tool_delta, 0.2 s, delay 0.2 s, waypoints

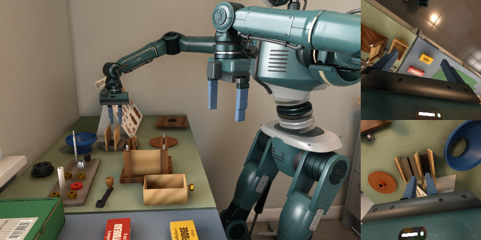R -266 325 1108, 0 100 -1, -100 0 -5, 24. L 107 162 650, 0 100 0, 40 0 -92, 110. Base. Camera 444, 0 28 96, 100 0 0

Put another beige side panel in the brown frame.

R501500535500500499500 L500500500 B500500500
